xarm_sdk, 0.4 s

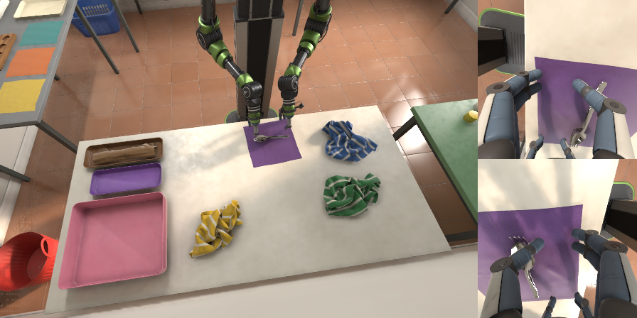R 365 -90 24, -2 0 -100, -100 -8 2, 42, tips 0 -30 145, 12 30 146, -12 30 146. L 346 87 24, -2 0 -100, 100 9 -2, 47, tips 0 33 146, 12 -31 147, -12 -31 147. Base. Camera 1041 -245 1057, -44 5 -90, 13 99 -1
right.set_servo_cartesian([365.2, -89.8, 24.3, 178.8, 0.1, -85.3])
right.set_gripper_position(286)
right.move_thumb(0.0, -29.6, 145.5)
right.move_index(11.5, 30.1, 146.5)
right.move_middle(-11.5, 29.9, 146.4)
left.set_servo_cartesian([346.0, 87.2, 23.6, -179.1, -0.1, 95.2])
left.set_gripper_position(317)
left.move_thumb(0.0, 32.7, 145.7)
left.move_index(11.5, -31.4, 146.5)
left.move_middle(-11.5, -31.4, 147.0)
base.move(0.0, 0.0, 0.0)

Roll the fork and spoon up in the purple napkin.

right.set_servo_cartesian([365.9, -90.4, 21.3, 178.9, 0.2, -85.3])
right.set_gripper_position(294)
right.move_thumb(0.0, -31.0, 145.4)
right.move_index(11.5, 29.8, 146.5)
right.move_middle(-11.5, 29.7, 146.4)
left.set_servo_cartesian([347.7, 87.3, 20.9, -179.1, -0.1, 95.2])
left.set_gripper_position(316)
left.move_thumb(0.0, 32.9, 145.7)
left.move_index(11.5, -31.9, 146.5)
left.move_middle(-11.5, -31.7, 147.0)
base.move(-0.1, 0.2, 0.0)
